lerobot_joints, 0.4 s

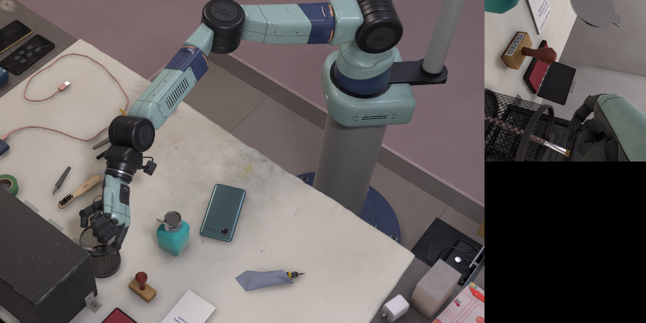R joints -3 86 86 51 -60 29 -96, 722 496 122, 75 34 -56, -42 91 0, 37, tips 15 11 113, 15 83 114, 7 43 74, -10 41 65, -22 39 60. Camera 590 1421 1574, -11 -60 -79, -99 12 5
{"j1.pos": -2.8, "j2.pos": 86.1, "j3.pos": 86.0, "j4.pos": 51.3, "j5.pos": -60.0, "j6.pos": 29.0, "j7.pos": -95.6, "grip.pos": 39, "thumb_x.pos": 14.8, "thumb_y.pos": 11.0, "thumb_z.pos": 113.3, "index_x.pos": 15.2, "index_y.pos": 83.0, "index_z.pos": 114.1, "middle_x.pos": 6.6, "middle_y.pos": 43.1, "middle_z.pos": 73.7, "ring_x.pos": -10.0, "ring_y.pos": 41.4, "ring_z.pos": 64.8, "little_x.pos": -21.8, "little_y.pos": 39.2, "little_z.pos": 59.7}

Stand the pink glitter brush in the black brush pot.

{"j1.pos": -0.5, "j2.pos": 83.0, "j3.pos": 84.3, "j4.pos": 56.2, "j5.pos": -60.4, "j6.pos": 27.9, "j7.pos": -91.2, "grip.pos": 39, "thumb_x.pos": 15.5, "thumb_y.pos": 11.0, "thumb_z.pos": 113.3, "index_x.pos": 15.3, "index_y.pos": 83.2, "index_z.pos": 114.1, "middle_x.pos": 6.6, "middle_y.pos": 43.1, "middle_z.pos": 73.8, "ring_x.pos": -10.1, "ring_y.pos": 40.6, "ring_z.pos": 65.1, "little_x.pos": -21.6, "little_y.pos": 39.2, "little_z.pos": 59.7}
